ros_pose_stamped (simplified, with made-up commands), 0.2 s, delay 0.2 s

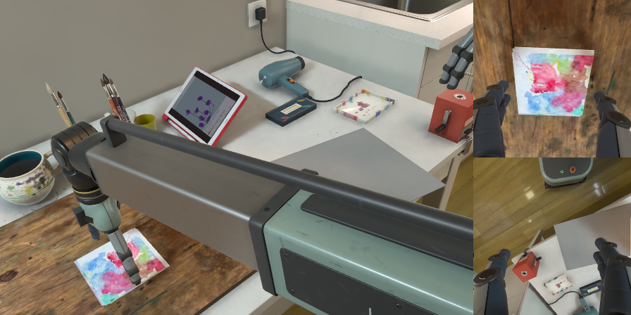R 589 -194 279, 0 0 -100, 9 100 0, 126, tips 0 -75 146, 12 74 147, -12 74 147. L 625 531 50, 0 0 -100, -94 -35 0, 126, tips 0 75 145, 12 -74 147, -12 -74 147. Camera 47 434 645, 77 -20 -60, -30 -95 -7
right_pose: {position: {x: 0.5892, y: -0.1941, z: 0.2790}, orientation: {x: 0.044, y: 0.999, z: 0.000, w: 0.001}}
right_gripper: {position: 0.1261}
right_thumb: {thumb_x: 0.0000, thumb_y: -0.0749, thumb_z: 0.1456}
right_index: {index_x: 0.0115, index_y: 0.0736, index_z: 0.1467}
right_middle: {middle_x: -0.0115, middle_y: 0.0736, middle_z: 0.1467}
left_pose: {position: {x: 0.6251, y: 0.5305, z: 0.0498}, orientation: {x: -0.823, y: 0.569, z: -0.001, w: 0.001}}
left_gripper: {position: 0.1261}
left_thumb: {thumb_x: 0.0000, thumb_y: 0.0751, thumb_z: 0.1454}
left_index: {index_x: 0.0115, index_y: -0.0741, index_z: 0.1465}
left_middle: {middle_x: -0.0115, middle_y: -0.0741, middle_z: 0.1465}

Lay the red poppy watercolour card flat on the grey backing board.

left_pose: {position: {x: 0.6256, y: 0.5310, z: 0.0252}, orientation: {x: -0.825, y: 0.566, z: -0.001, w: 0.001}}
